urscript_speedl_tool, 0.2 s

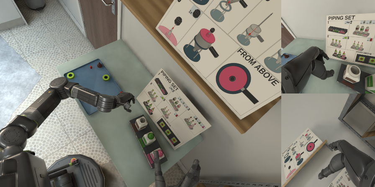R 170 514 44, 21 -11 97, 94 -26 -23, 96, tips 15 -12 123, 21 106 124, 4 106 125, -13 107 122, -28 104 102. L 64 895 357, 43 88 -18, -34 -2 -94, 26, tips 15 -19 124, 15 -75 125, 6 -44 74, -10 -41 66, -22 -40 59. Base. Camera 1067, 11 89 44, 99 -13 0

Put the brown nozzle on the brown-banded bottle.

speedl(in_tool([0.001, -0.002, 0.001, 0.00, 0.00, 0.00]), a=5) # right
rq_move(0) # right
set_thumb([0.000, 0.000, 0.000]) # right
set_index([0.000, 0.000, 0.000]) # right
set_middle([0.000, 0.000, 0.000]) # right
set_ring([0.000, 0.000, 0.000]) # right
set_little([0.000, 0.000, 0.000]) # right
speedl(in_tool([-0.187, -0.146, -0.054, 0.20, -0.05, -0.37]), a=5) # left
rq_move(186) # left
set_thumb([0.000, 0.000, 0.000]) # left
set_index([0.000, 0.000, 0.000]) # left
set_middle([0.000, 0.000, 0.000]) # left
set_ring([0.000, 0.000, 0.000]) # left
set_little([0.000, 0.000, 0.000]) # left
set_base([0.000, 0.000, 0.00])
